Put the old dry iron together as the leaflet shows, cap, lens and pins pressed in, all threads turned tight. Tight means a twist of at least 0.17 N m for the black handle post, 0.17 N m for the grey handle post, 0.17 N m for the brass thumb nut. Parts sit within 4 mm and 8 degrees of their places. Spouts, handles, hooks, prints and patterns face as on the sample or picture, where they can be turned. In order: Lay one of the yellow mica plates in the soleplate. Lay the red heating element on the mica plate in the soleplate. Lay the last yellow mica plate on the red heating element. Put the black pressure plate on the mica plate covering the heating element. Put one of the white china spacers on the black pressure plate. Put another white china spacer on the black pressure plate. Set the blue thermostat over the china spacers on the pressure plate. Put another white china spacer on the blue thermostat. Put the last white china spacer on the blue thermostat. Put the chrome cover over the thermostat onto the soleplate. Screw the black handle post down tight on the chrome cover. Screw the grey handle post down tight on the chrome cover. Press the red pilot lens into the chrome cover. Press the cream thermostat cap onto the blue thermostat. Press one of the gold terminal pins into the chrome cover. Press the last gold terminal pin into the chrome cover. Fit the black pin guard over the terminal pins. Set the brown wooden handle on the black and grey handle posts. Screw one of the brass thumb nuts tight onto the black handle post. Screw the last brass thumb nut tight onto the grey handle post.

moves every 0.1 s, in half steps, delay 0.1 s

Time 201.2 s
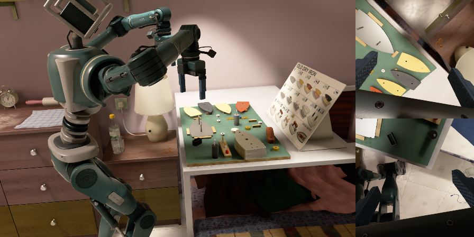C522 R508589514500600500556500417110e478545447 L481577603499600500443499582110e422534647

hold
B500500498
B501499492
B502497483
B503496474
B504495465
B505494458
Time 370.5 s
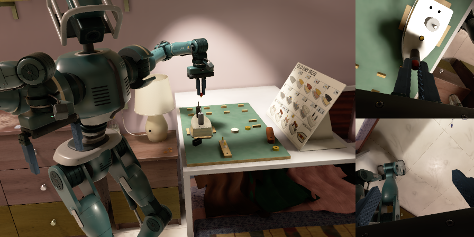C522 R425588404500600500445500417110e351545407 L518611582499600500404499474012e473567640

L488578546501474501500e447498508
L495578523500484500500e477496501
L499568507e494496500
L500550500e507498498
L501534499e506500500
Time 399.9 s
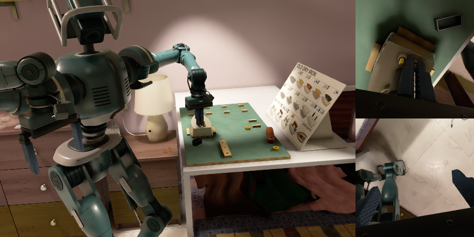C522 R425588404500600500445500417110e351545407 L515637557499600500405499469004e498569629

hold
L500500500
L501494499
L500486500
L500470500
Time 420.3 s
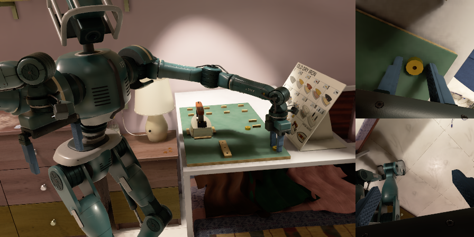C522 R425589404500600500445500417110e351545407 L588651517500600501523501403038e529584562

hold
hold
L500500500500500500477
hold
hold
hold
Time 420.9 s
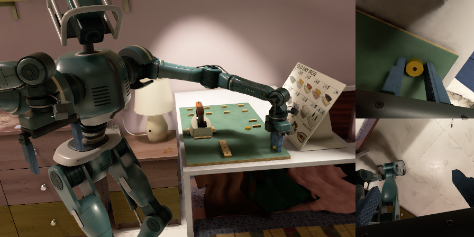C522 R425589404500600500445500417110e351545407 L588651517500600501523501403026e529585562

hold
hold
L500492500
L500480500500498500500
L497458503500490500500
L493434507500480500500
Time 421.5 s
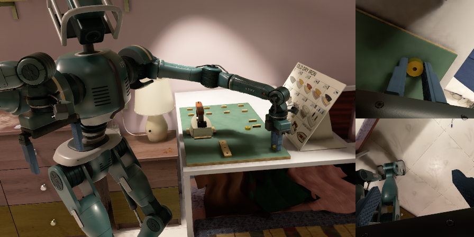C522 R425589404500600500445500417110e351545407 L588649517500600501524501403023e530584562

L484416515500472500500
L471410528499466501500
L456414541499464501500
L444424555500462503500
L436440563501462501500
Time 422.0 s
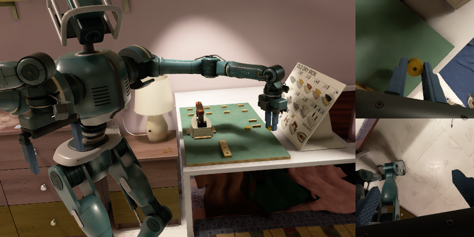C522 R425589404500600500445500417110e351545407 L582629522500600501548501412023e530576576

L428456569501462501500
L422468572500464503500
L421478577500462503500
L421488577500462503500
L420494578500462503500
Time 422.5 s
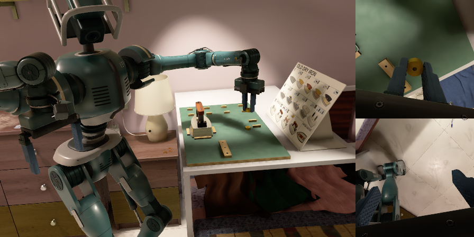C522 R425589404500600500445500417110e351545407 L563617541500600501576501435023e522572602

L420498578499462501500
L420500578500462500500
L420502575501464501500
L420502575500464503500
L421502577500462503500
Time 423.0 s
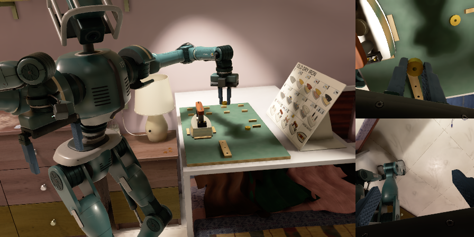C522 R425589404500600500445500417110e351545407 L541616561500600501593500464023e503569625

L420500578499462501500e393480559
L424502574499464501500
L432502565499468501500
L447506552501474501500
L466508534501482501500
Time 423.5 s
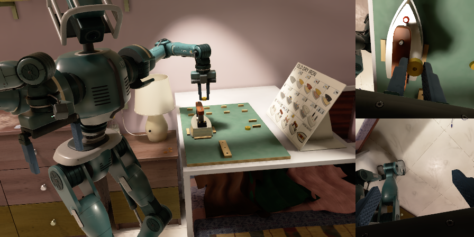C522 R425589404500600500445500417110e351545407 L521616581499600500600501497023e474564640

L484508518
L495504506500498500500
hold
hold
L501500501500484500500
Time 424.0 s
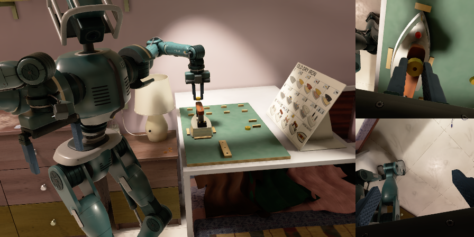C522 R425589404500600500445500417110e351545407 L516617586499600501600501506023e466562642

L501502501500470500500e500504500
L500504500500466500500
L500504500500464500500
L500502500500464500500
L500504500500466500500
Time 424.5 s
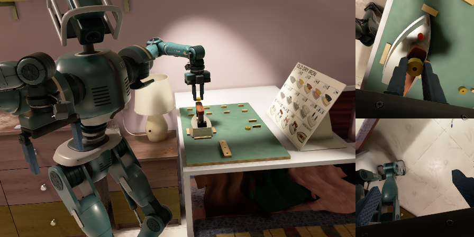C522 R425588404500600500445500417110e351545407 L516618586499600501595501530023e466562642

L500506500500476500500
L500510500500488500500
L500512500
L500512500
hold
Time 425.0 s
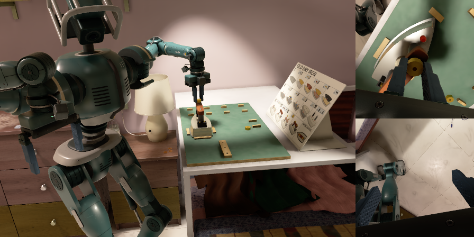C522 R425589404500600500445500417110e351545407 L516620586499600501588500547023e466562641

hold
hold
L500504500500544500500e504510498
L500504500500588500500
L500504500500606500500
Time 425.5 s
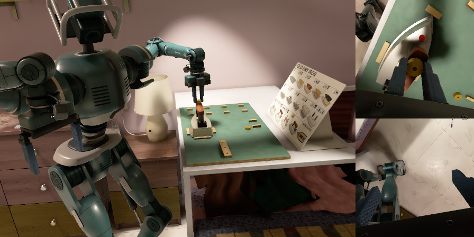C522 R425588404500600500445500417110e351545407 L516620586499600501596501527023e466562641

L500504500500608500500
L500504500500608500500e500506500
L500504500500608500500
L500504500500608500500
L500504500500608500500e499504501
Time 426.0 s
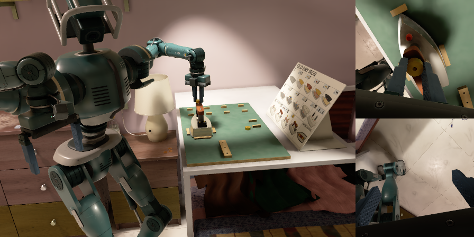C522 R425589404500600500445500417110e351545407 L516621586499600501576501435023e466563642

L500504500500608500500
L500504500500610500500
L500504500500610500500e499504501
L500504500500608500500
L500504500500608500500
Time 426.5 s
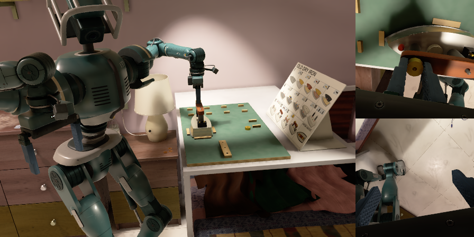C522 R425589404500600500445500417110e351545407 L516621586499600501487501401023e466563642

L500504500500608500500e499502501
L501504501500608500500
L501504501500608500500
L501504501500608500500e499504501
L501502501500608500500
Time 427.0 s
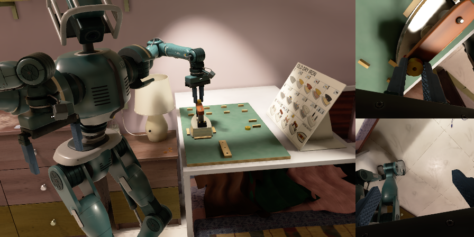C522 R425589404500600500445500417110e351545407 L516621586499600501410499456023e466563642

L501502501500608500500
L501504501500608500500e499502501
L501504501500608500500
L501504501500608500500e499504501
L501504501500608500500
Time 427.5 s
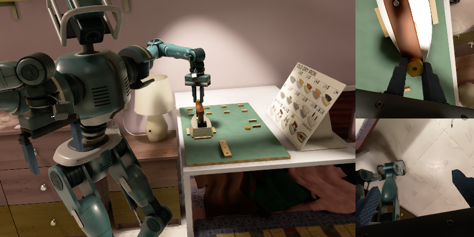C522 R425589404500600500445500417110e351545407 L516621586499600501414499550023e467564642

L501502501500610500500e499504501
L501504501500608500500
L501504501500608500500e499504501
L501502501500608500500
L501502501500608500500
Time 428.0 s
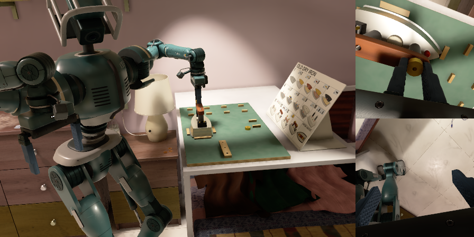C522 R425589404500600500445500417110e351545407 L516621586499600501495499600023e466565642

L501502501500608500500e499502501
L501504501500602500500
L501502501500564500500
L501502501500524500500
hold
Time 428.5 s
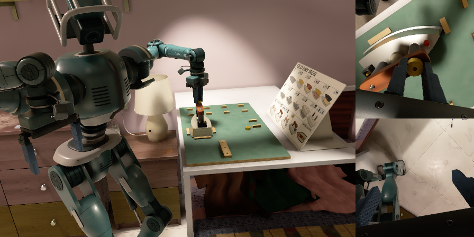C522 R425589404500600500445500417110e351545407 L516621586499600501566500575023e466565642

hold
L501504501500498500510
L501504501500498500508
hold
L500500500
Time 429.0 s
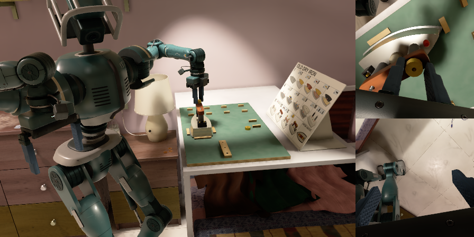C522 R425589404500600500445500417110e351545407 L516621586499600501566500575031e466565642

L499498499500494500500
L499500499500456500500e503508500
L500500500500416500500
L500500500500398500500
L500500500500394500500
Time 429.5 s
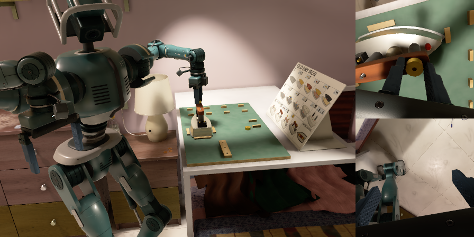C522 R425588404500600500445500417110e351545407 L516621586499600501531500595031e467565642

L501500499500394500500e499500501
L500500500500394500500
L500500500500394500500e499504501
L500500500500394500500
L500500500500394500500
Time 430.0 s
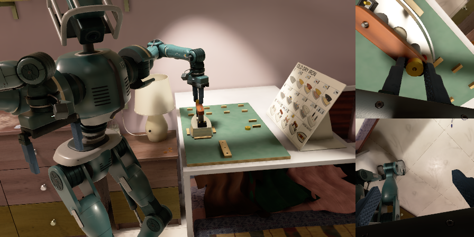C522 R425588404500600500445500417110e351545407 L516621586499600501438499578031e466565642

L500500500500394500500e500500500
L500500500500394500500
L500500500500394500500
L500500500500394500500e501500499
L500500500500394500500
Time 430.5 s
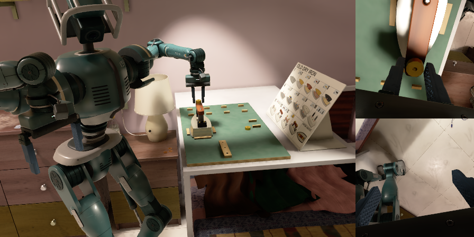C522 R425589404500600500445500417110e351545407 L516621586499600501400499491031e467564642

L500500500500394500500
L500500500500392500500e501500499
L500500500500392500500
L500500500501394499500
L500500500501394499500e499500501
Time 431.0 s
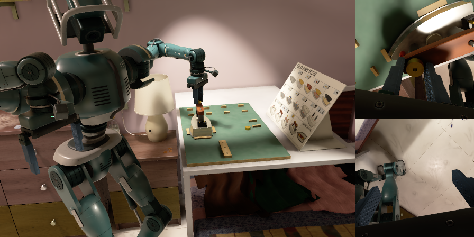C522 R425589404500600500445500417110e351545407 L516621586499600501453500412031e466564642

L500500500500394500500
L500500500500394500500
L500500500500394500500e500496500
L500500500500394500500
L500500500500394500500e499500501
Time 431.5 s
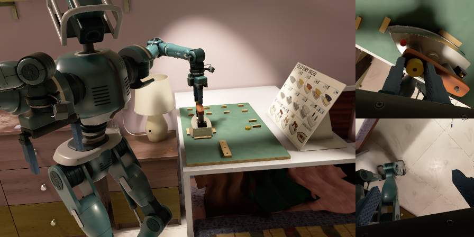C522 R425589404500600500445500417110e351545407 L516621586499600501547501412031e467563642

L500500500500394500500
L500500500500394500500e499500501
L500500500500394500500
L501500499500394500500e503502500
L501500499500394500500
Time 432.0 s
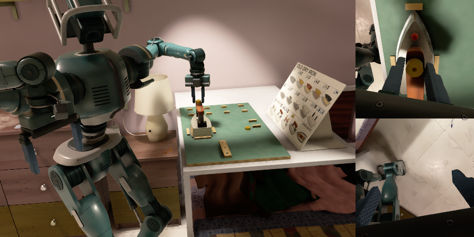C522 R425588404500600500445500417110e351545407 L516621586499600501600501491031e466562641

L500500500500400500500
L500500500500436500500
hold
hold
L500500500500500500484
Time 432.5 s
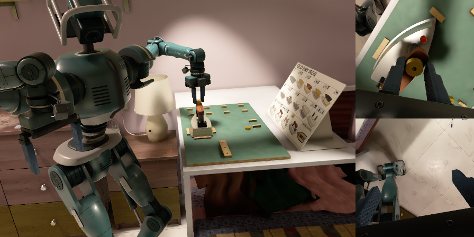C522 R425589404500600500445500417110e351545407 L516621586499600501588500547031e467562641

hold
hold
hold
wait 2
L500500500500544500500e497508503
L500500500500588500500
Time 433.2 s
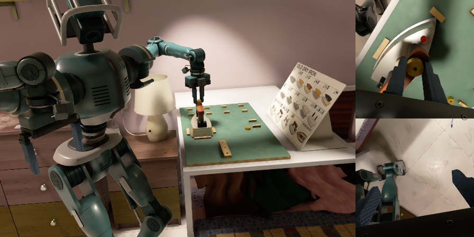C522 R425589404500600500445500417110e351545407 L516621586499600501588501547024e467562641

L501500501500606500500
L501500501500606500500e499504501
L501500501500606500500
L501500501500606500500
L501500501500608500500e500502500
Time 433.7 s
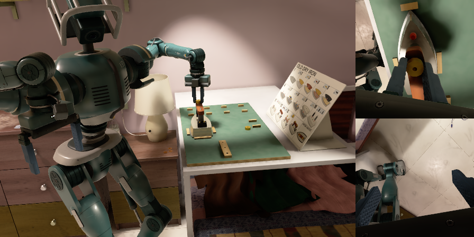C522 R425588404500600500445500417110e351545407 L516621586499600501591501459024e467563641

L501500501500608500500
L501500501500606500500
L501500501500606500500e500504500
L503500500500606500500
L503500500500606500500
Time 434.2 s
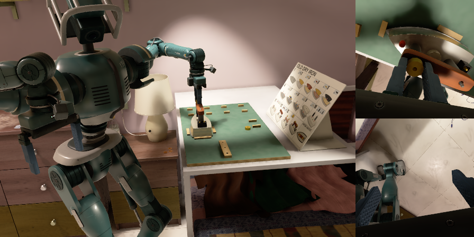C522 R425589404500600500445500417110e351545407 L516621586499600501516501401024e466563642

L503500500500606500500e499502501
L503500500500606500500
L503500500500606500500e503508500
L501500499500606500500
L501500499500608500500
